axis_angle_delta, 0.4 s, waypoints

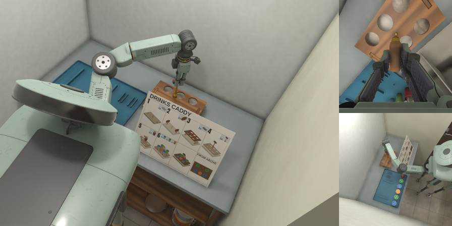R 759 -175 219, 0 0 -100, -84 -54 0, 19. Base. Camera -225 -311 1219, 61 9 -79, 30 -94 13

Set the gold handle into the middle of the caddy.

position: 0.7 -1.2 -2.3; rotation: -0.13 0.21 -0.97 0.1; gripper: 1.0
base: 0.0 0.0 0.0
